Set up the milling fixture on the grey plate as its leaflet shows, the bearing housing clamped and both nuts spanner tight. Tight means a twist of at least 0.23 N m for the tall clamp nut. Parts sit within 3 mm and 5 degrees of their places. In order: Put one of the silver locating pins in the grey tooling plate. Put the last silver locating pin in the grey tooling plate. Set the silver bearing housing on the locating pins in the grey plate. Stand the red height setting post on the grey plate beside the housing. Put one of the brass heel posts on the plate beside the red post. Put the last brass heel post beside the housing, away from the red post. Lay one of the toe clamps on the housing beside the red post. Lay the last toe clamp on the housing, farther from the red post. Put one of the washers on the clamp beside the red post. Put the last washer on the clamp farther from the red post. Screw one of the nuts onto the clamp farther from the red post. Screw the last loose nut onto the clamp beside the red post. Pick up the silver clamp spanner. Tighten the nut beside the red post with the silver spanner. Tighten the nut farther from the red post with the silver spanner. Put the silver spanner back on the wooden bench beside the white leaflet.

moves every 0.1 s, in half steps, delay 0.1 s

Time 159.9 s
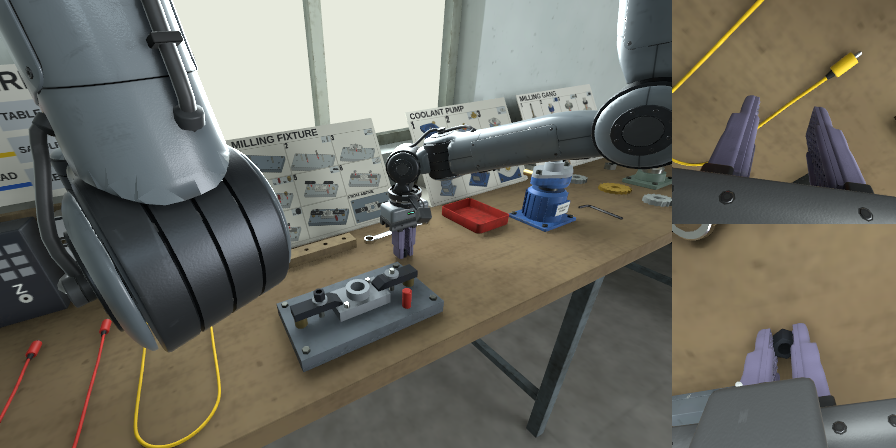C527 R531602406500600500591500541016e591520347 L424578359500600500543500590040e477520290

R495430484498494501500
R490426467498486501500
R480444442500476500500
R474468420499466498500
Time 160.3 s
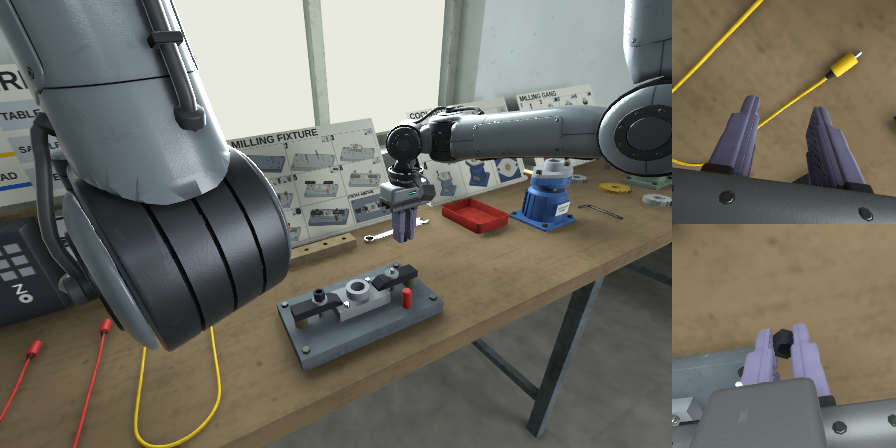C527 R530587402499600500589501546016e586520336 L424578359500600500543500590040e477520290

R470484411499462498500
R469490409500462500500
R470492413500462500500
R473494418498466501500
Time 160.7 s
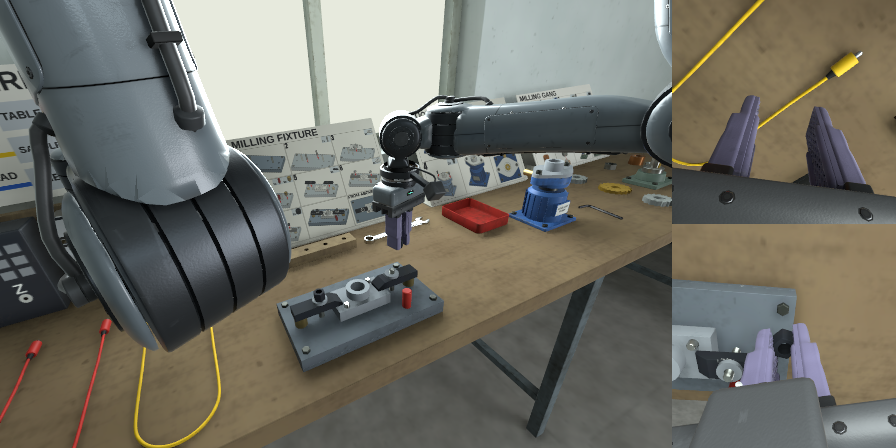C527 R523582381500600500571499571016e597517336 L424578359500600500543500590040e477520290

R477496437498474501500
R485496458498482501500
R493498481
R499500494500498500500
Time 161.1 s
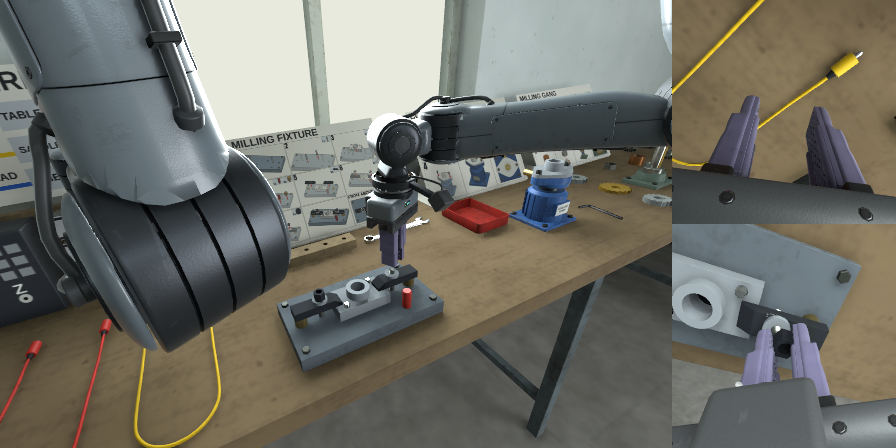C527 R519581369500600500557500582016e600517338 L424578359500600500543500590040e477520290

hold
hold
hold
R499504498
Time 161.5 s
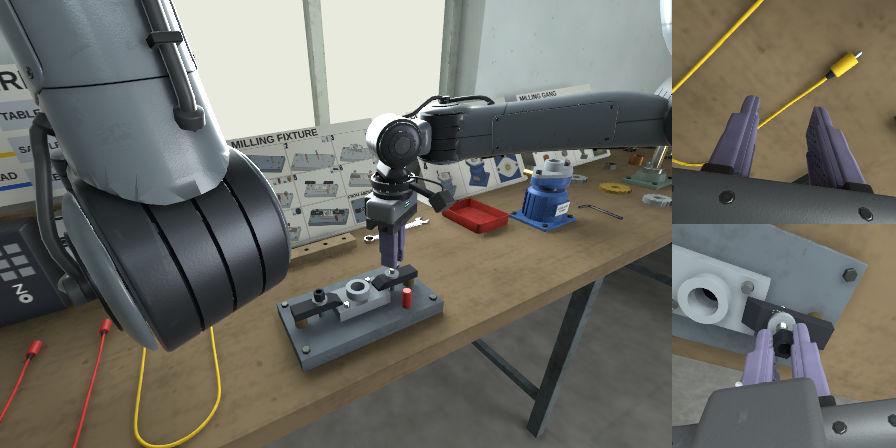C527 R519581369500600500557500582016e600517339 L424578359500600500543500590040e477520289

R499510498
R500512500
R500510500
R500508500
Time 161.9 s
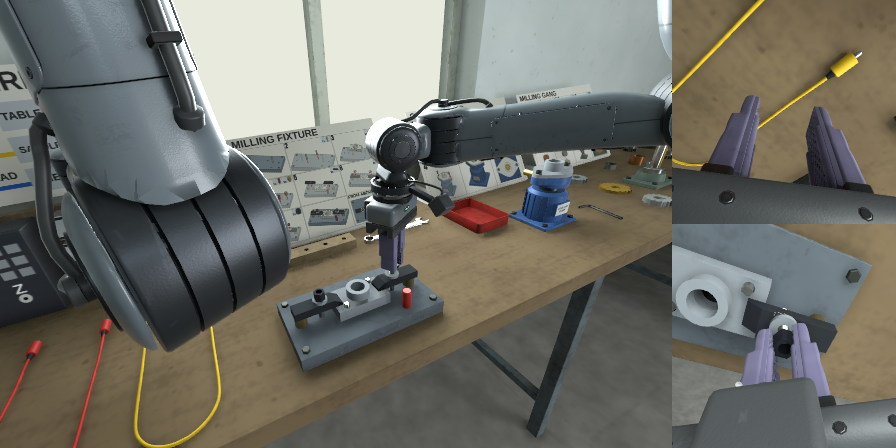C527 R519583369500600500557500582016e601517341 L424578359500600500543500590040e477520289

R500508500
R500506500
R500500500
hold
